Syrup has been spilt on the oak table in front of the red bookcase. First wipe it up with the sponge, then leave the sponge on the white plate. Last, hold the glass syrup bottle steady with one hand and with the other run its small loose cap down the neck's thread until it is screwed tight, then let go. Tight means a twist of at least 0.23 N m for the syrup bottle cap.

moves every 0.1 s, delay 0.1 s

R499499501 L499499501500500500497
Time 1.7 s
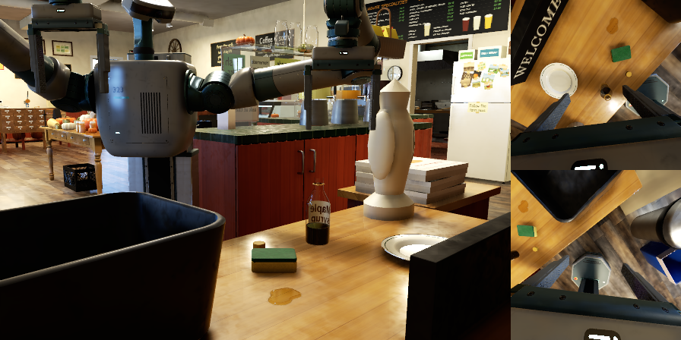C509 R399498475500600500400500508128e320445502 L544518483500600500400500508128e570476559

L496501500500502500500
L492505498500506500495e499501495
L486510495500512500500e498502490
L480515491500516500494e497501487
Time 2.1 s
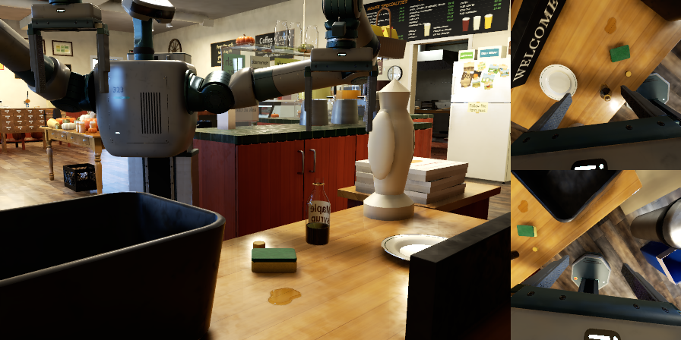C509 R399498475500600500400500508128e320445502 L542520482500600500401500512120e570476559

L476518489500520500500e496499485
L474520488499521500494e495500483
L474520488499522500500e495499484
L473521488499522500495
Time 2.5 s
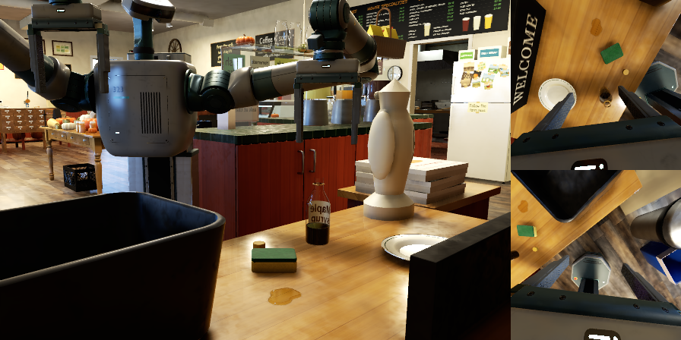C509 R399498475500600500400500508128e320445502 L534526478500600500406500535108e569476554

R499499502 L474521488500522501500
L474521488500523501494
L475522488500522501500
L476523489499522500494e492502479
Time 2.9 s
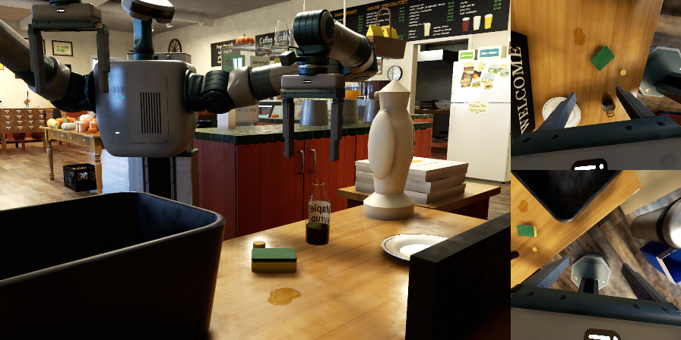C509 R399498475500600500400500508128e320445502 L525534473500600501420500560097e566475548

L477524490499522500500
L478525491499522500500
L480525491499522501500
L481526492499522501500
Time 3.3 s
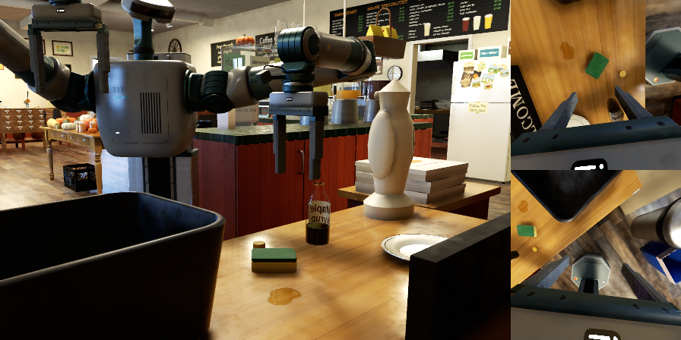C509 R399498475500600500400500508128e320445502 L518543469500600500439500579091e564475541

L482527492499522500500
L484529493500522500500
L485530493500523500500
L486531494500522500500
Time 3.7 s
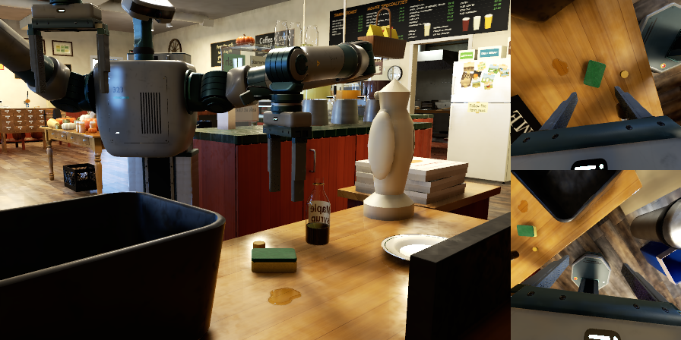C509 R399498475500600500400500508128e320445502 L512554466500600501462500593091e561477535

L487531495499522500500e492505484
L488531496499521501500e493506486
L491527497499519501500e494506488
L493522498500515500500
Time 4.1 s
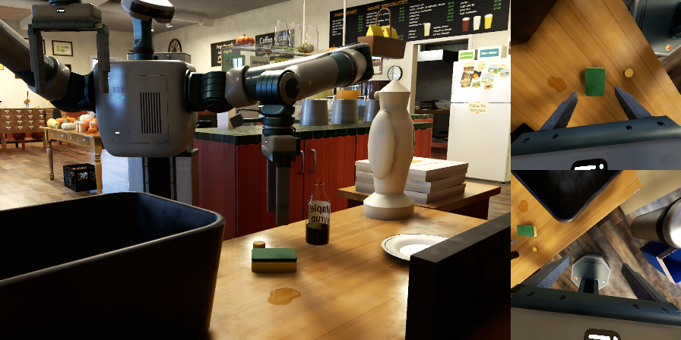C509 R399498475500600500400500508128e320445502 L508565464500600500488500599091e559479530

L495513498499510500500
hold
hold
L499499502500500500500
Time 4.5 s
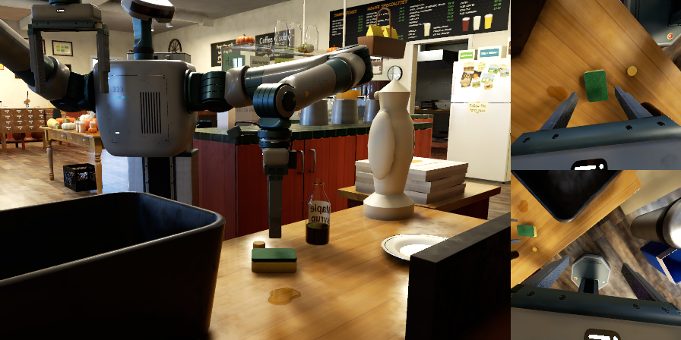C509 R399498475500600500400500508128e320445502 L506570463500600500500500600091e557480527

hold
hold
hold
L499498501
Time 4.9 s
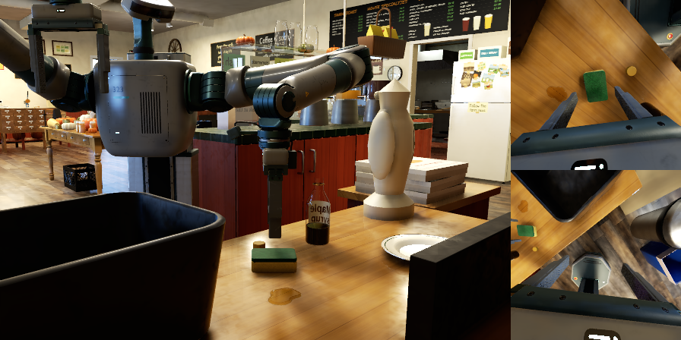C509 R399498475500600500400500508128e320445502 L506570463500600500500500600091e557480527

L499497502
hold
hold
hold
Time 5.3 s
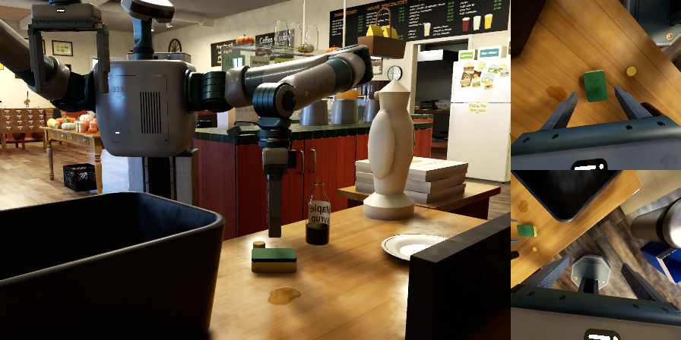C509 R399498475500600500400500508128e320445502 L506570463500600500500500600091e558480527

L499509501500500500497
L499520501
L499532501
L499536500
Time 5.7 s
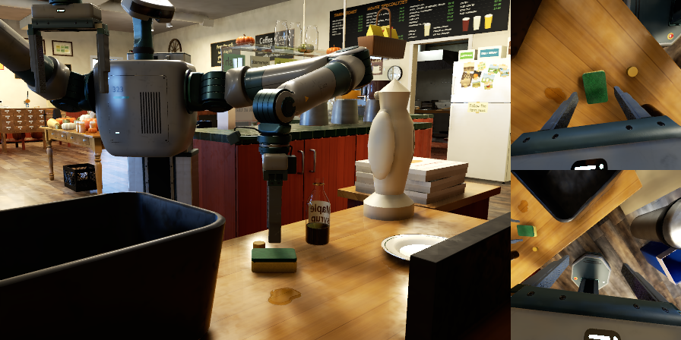C509 R399498475500600500400500508128e320445502 L506574463500600500500500600088e557481527

L499535501
L499529501
L499518501
L499508501
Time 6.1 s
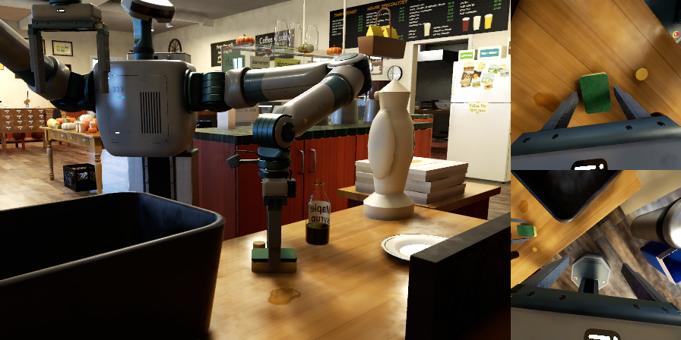C509 R399498475500600500400500508128e320445502 L506586463500600501500499600088e556486524

hold
L499499501499500500461
hold
hold
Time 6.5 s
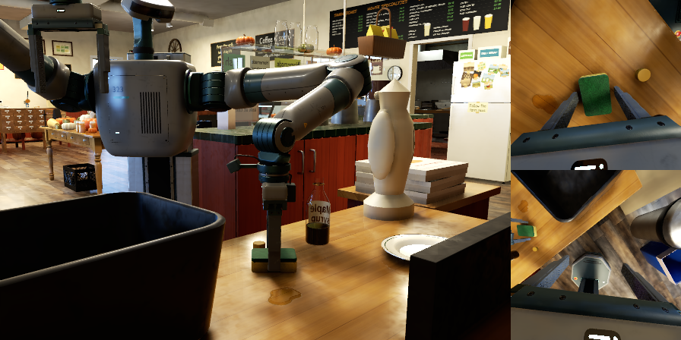C509 R399498475500600500400500508128e320445502 L506588463500600500500500600074e556487524

hold
hold
hold
L500488500
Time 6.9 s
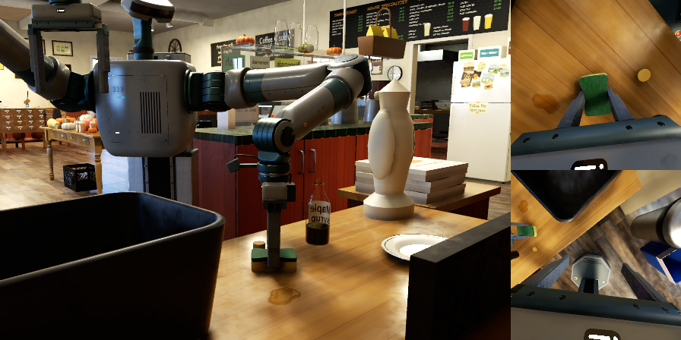C509 R399498475500600500400500508128e320445502 L506587463500600500500500600051e556487524

L500477497500499500500
L500471485500495500500
L500475472500489500500
L501485457500483500500
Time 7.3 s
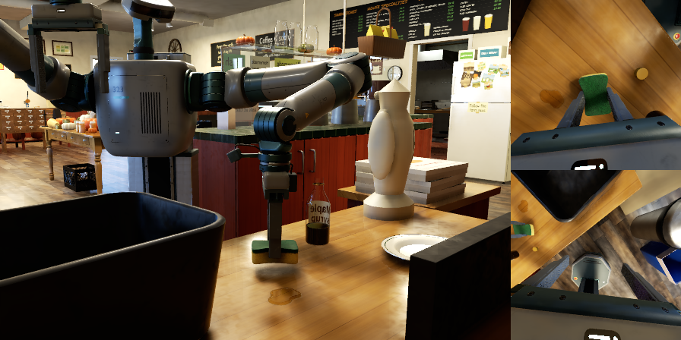C509 R399498475500600500400500508128e320445502 L506581460499600500496500600051e556485524

L503495449500479500500e472497464
L503501445500478499500e467499460
L503503446500479499500e467502463
L502502455499482500500e471505468
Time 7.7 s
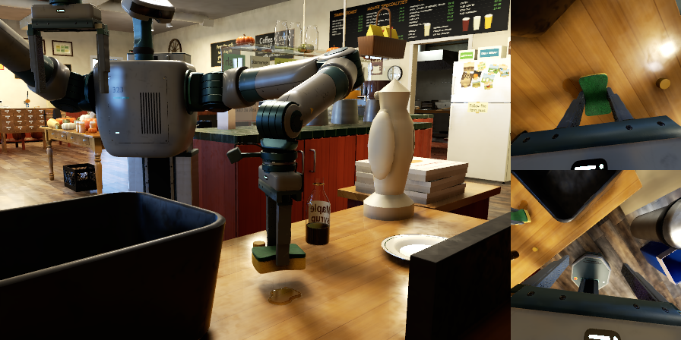C509 R399498475500600500400500508128e320445502 L507579442500600501472499596051e548484514

L501501466499486500500
L501500480
hold
L500499498
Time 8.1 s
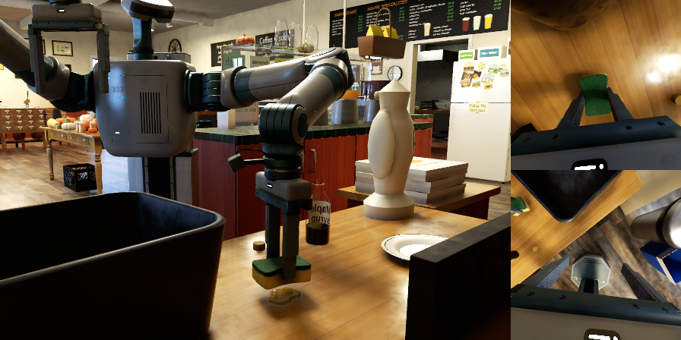C509 R399498475500600500400500508128e320445502 L508580430499600501458499591051e540485505

hold
hold
L499505501
L499511501
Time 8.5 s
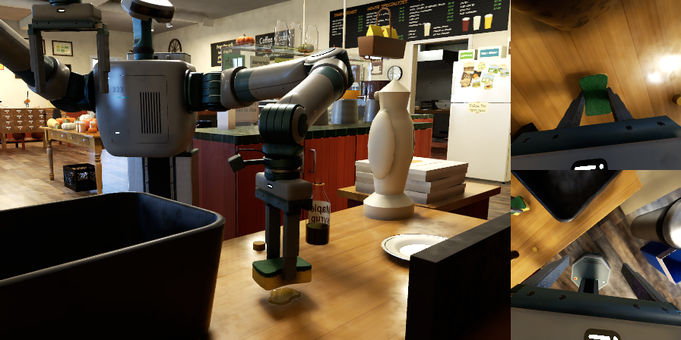C509 R399498475500600500400500508128e320445502 L508580430500600500458500591051e540485505

L499516501
L500516501
L500516501
L499514502
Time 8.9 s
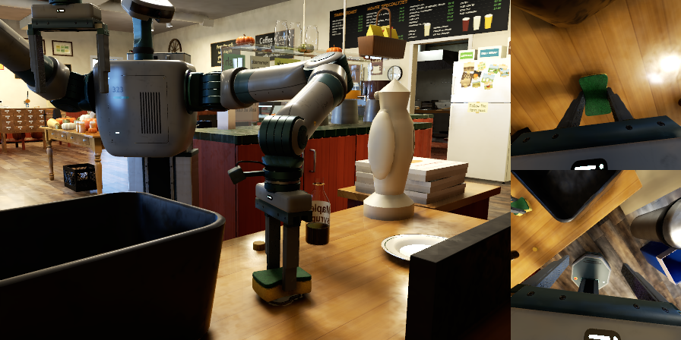C509 R399498475500600500400500508128e320445502 L508586430500600500458500591051e539488504

L499509501
hold
L501503497
L504502492
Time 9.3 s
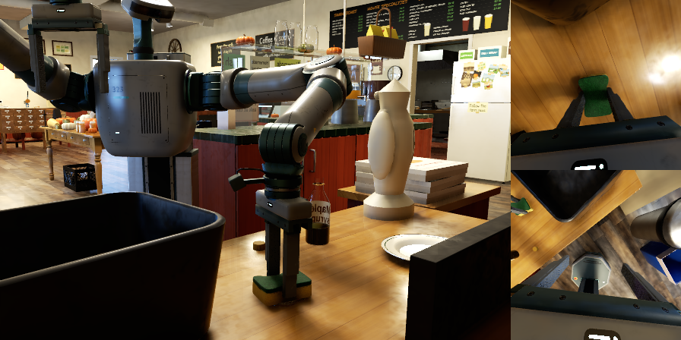C509 R399498475500600500400500508128e320445502 L508588430500600500458500591051e539490504

L505502489
L506501487
L507501487
L507501486
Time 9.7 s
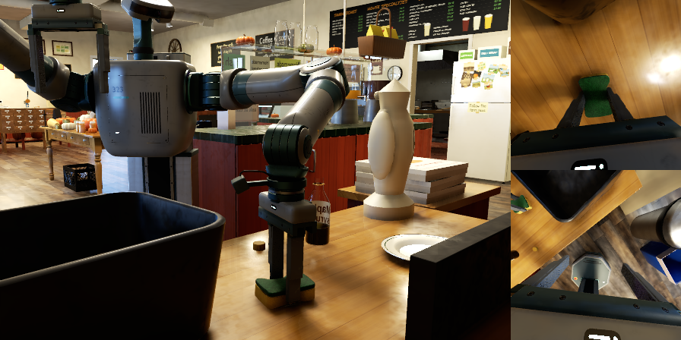C509 R399498475500600500400500508128e320445502 L510589426499600501458499591051e537491502

L507501486e487502490
R499499501 L506500487e487503489
L505494489
L504488491
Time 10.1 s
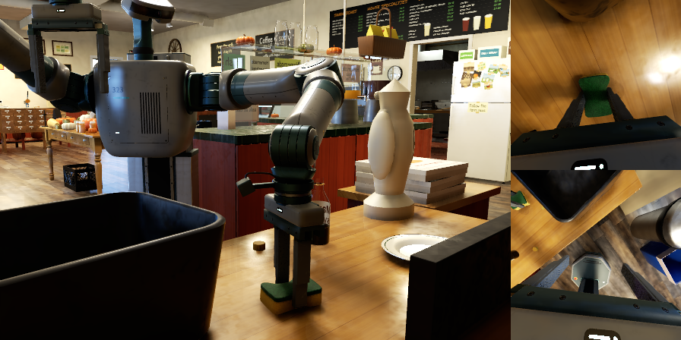C509 R399498475500600500400500508128e320445502 L512589421499600501458499591051e534492499

L506484487
L509484481
L512491475
L512501474
